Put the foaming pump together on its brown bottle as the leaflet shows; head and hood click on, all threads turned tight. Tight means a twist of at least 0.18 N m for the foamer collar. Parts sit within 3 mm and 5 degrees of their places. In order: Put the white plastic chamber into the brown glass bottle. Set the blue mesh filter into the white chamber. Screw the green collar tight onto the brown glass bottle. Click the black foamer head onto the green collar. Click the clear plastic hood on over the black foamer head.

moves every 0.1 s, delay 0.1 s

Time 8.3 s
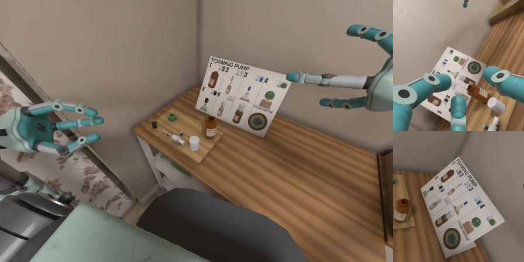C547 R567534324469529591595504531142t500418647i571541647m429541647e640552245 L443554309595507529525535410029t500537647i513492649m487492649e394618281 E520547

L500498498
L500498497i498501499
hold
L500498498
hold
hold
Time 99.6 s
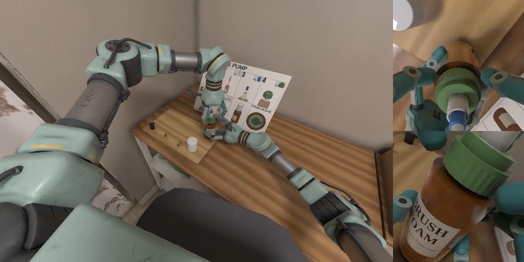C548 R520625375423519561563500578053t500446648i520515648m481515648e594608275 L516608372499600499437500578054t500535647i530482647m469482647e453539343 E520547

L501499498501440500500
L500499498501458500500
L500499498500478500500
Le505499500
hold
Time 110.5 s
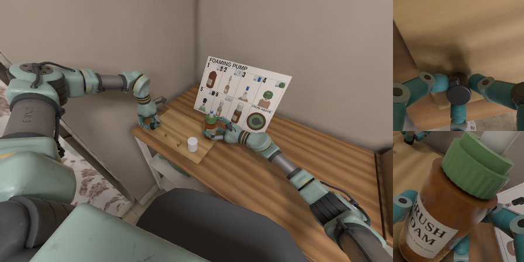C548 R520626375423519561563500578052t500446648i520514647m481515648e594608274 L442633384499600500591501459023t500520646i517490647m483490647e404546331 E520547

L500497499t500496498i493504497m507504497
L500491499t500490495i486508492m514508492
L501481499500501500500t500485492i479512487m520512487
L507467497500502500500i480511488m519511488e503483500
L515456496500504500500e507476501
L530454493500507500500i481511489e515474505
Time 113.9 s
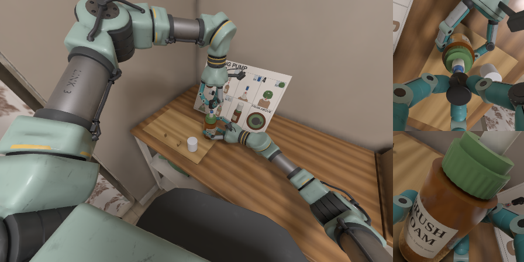C548 R520625375423519561563500578052t500446648i520514647m481515648e594608275 L516588372499600500544500410019t500518646i515492646m485491646e455519338 E520547

L501507499502498500500
L501511498502497500500
L501512498
L501511499501498500500
L500511499
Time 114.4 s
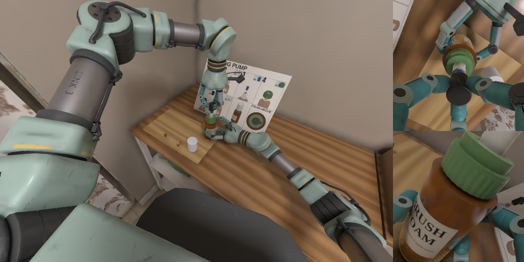C548 R520625375423519561563500578052t500446648i520514647m481515648e594608275 L516591372499600502546502411019t500518646i515492646m485491646e454521339 E520547

L500510499
L500510498
L500508499
L499509498
L499510499
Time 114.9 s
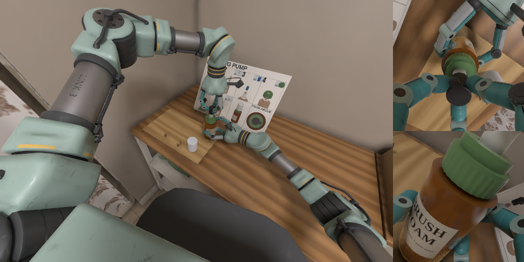C548 R520625375423519561563500578052t500446648i520514647m481515648e594608275 L516596372499600502547503412019t500518646i515492646m485491646e454524340 E520547

L499511499
L500510499
hold
hold
L500502498
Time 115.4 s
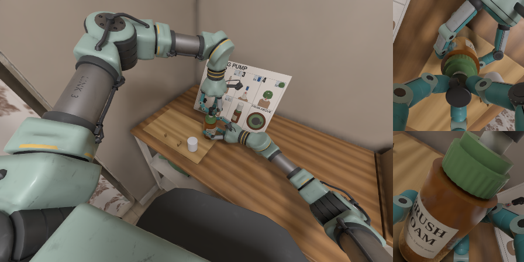C547 R520625375424519562563499578052t500446648i520514647m481515648e594608275 L516598372499600503547503412018t500518645i515492646m485491645e454525341 E520547

L500499498
L500496498
L500493498
hold
Li481510488m518509490
hold
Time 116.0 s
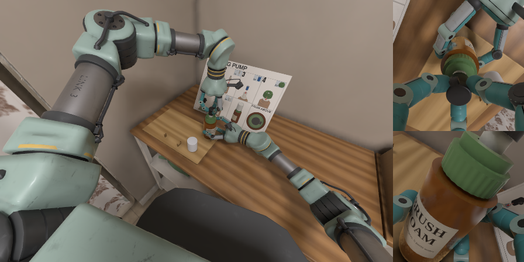C548 R520625375423519561562500578052t500446648i520514647m482515648e594608274 L516597372498600502547503412019t500518646i515492646m485491646e454524340 E520547

L500496499
hold
Lt500489495i486508492m514508493
L500498499t500496499i495503498m505503498
L500500498t500501500i501500500m499500500
Lt500502500i502499500m498499500
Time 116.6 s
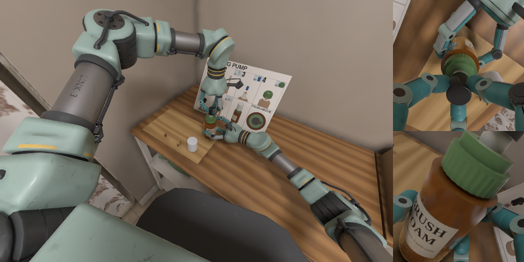C548 R520625375423519561563500578052t500446648i520514648m482515648e594608275 L516596372499600502547502412020t500519646i516491646m484491646e454524340 E520547

L499497498t500503499i502498499m497498499
L499491499t500504499i503498499m497498499
L499483499t500512500i511493500m489494500
L500471498t500520501i518490501m483490501
L497462495501501501500t500526501i523487501m477487501
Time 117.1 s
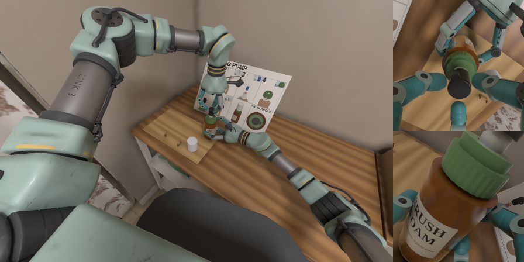C548 R520625375423519561563500578052t500446648i520514648m482515648e594608274 L516593372499600502547502412037t500528646i522487646m478487646e454523339 E520547

L487468484506504502500t500518500
L474481471512508504500t500510500
L463495461517510506500i505497500
L459503457519511507500
L461514458519511507500i501499500
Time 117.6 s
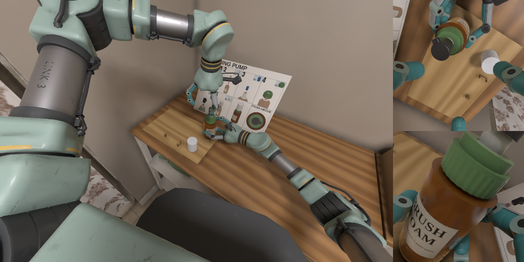C548 R520625375423519561563500578052t500446648i520514648m482515648e594608275 L507584363495598517538518409082t500550647i543476647m458476647e445513335 E520547

L466526461518511507500
L476541472515510506500
L486550483512508505500
L495555492508506503500
L499553496506504503500
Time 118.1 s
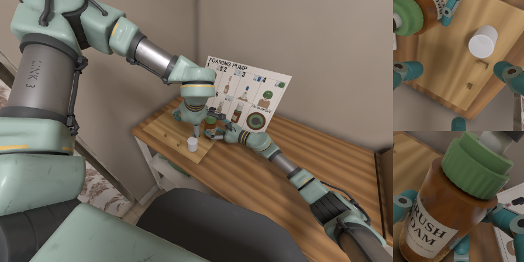C547 R520625375423519561563500578052t500446648i520514648m482515648e594608275 L495599351491590542522543412083t500550647i543475647m457475647e439512334 E520547

L500542498505503502500
L500528498
L500513498502501500500
L500505498
hold
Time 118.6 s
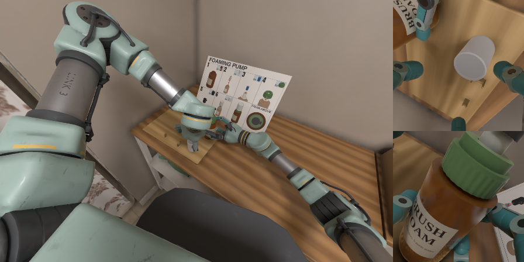C548 R520625375423519561563500578052t500446648i520514648m482515648e594608275 L495614351490588547518548414083t500550647i543475647m457475647e446522339 E520547

L500499499
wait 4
L501498499
hold
hold
L501507499t500495500i496502500m504502500
L501516500
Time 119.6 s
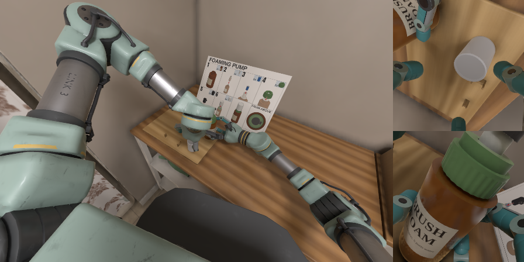C548 R520625375423519561563500578052t500446648i520514648m482515648e594608275 L495614351490588547518548414083t500550647i543475647m457475647e446522339 E520547

L501527499t500495500i496503500m504502500
L501531499t500495500i496503500m504502500
L500529499t500495500i496503500m504503500
L500521499t500495500i495502500m504503500
L500511499t500495500i495502500m504503500
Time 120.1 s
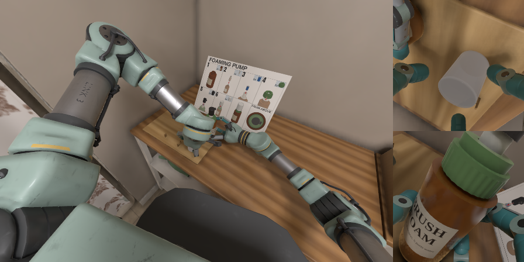C548 R520625375423519561563500578052t500446648i520514648m482515648e594608275 L496627351490588547518548414067t500541647i537479647m464479647e450531342 E520547

Lt500495500i495503500m504502500
Lt500495500i495503500m505502500
Lt500494500i495503500m505502500
Lt500494500i495503500m505502500
Lt500495500i495503500m504503500
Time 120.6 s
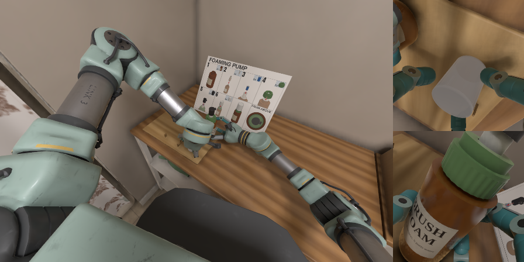C548 R520625375423519561563500578052t500446648i520514648m482515648e594608275 L496628351490588547518548414052t500533647i530483647m470482647e450532342 E520547

Lt500494500i495503500m504503500
Lt500494500i495503500m504503500
Lt500499500i498501500m501500500
Lt500494497i491505496m508505497
Lt500488495i484510493m516509494
Lt500483493i478513489m522513490
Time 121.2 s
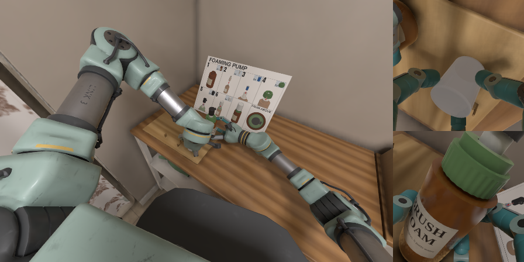C548 R520625375423519561563500578052t500446648i520514648m482515648e594608275 L496628351490588547518548414045t500529647i526485647m472484647e450532342 E520547

Li480512491
L500498499i480511491m521511491
L500492499
L500484499
L500470499500501501500
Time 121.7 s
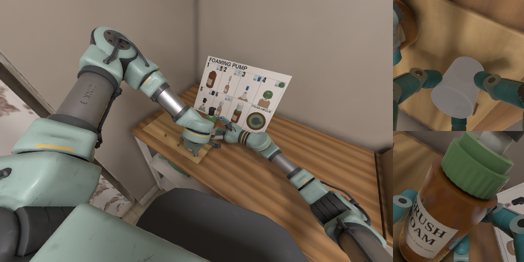C548 R520625375423519561563500578052t500446648i520514648m482515648e594608275 L496627351490588547518548414041t500527646i525486646m474485646e450532342 E520547

L501458500500503501500
L504448502500507501500
L506443505500512500500
L508441507499515500500
L509440509499517500500
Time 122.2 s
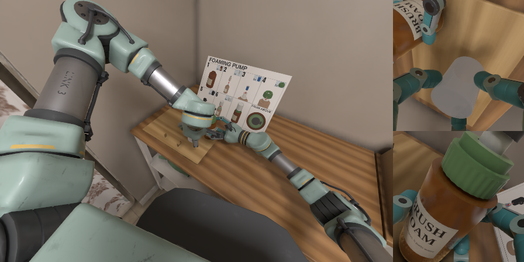C548 R520625375423519561563500578052t500446648i520514648m482515648e594608275 L497610352493588548511548413041t500527646i525486646m474485646e445518338 E520547

L511441510499517501500i479510491
L513444512499517501500
L520452517499517501500
L526463523499517500500
L531479528500515500500
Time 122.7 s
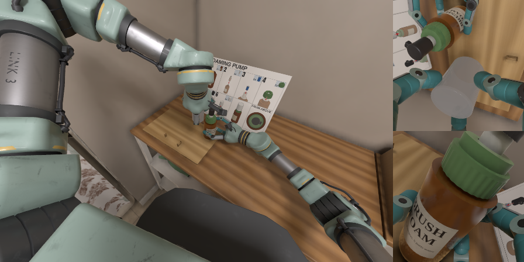C547 R520625375423519561563500578052t500446648i520514648m482515648e594608275 L504584359506589546486547413041t500527646i525486646m474485646e436504329 E520547

L532492529500513500500
L526500525500509501500
L519501517500506500500
L510500508500503500500
hold
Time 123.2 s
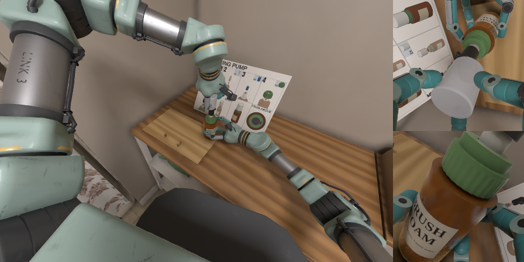C548 R520625375423519561563500578052t500446648i520514648m482515648e594608275 L515581369512589544473545415041t500527646i525486646m474485646e441506331 E520547

hold
L500499499
hold
L500500499
L500504499499500500500i479509491m521510491
L500509499497500501500
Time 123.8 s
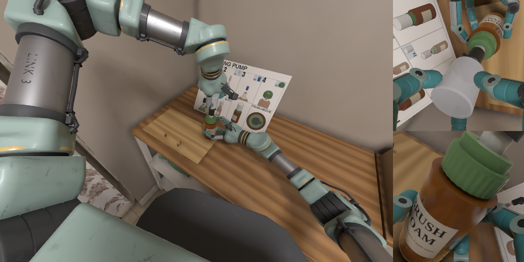C548 R520625375423519561563500578052t500446648i520514648m482515648e594608275 L516581370513589544472546416041t500527646i525486646m474485646e442507332 E520547

L500517500
L501522500498500501500
L500526499
L500525499
L499521499
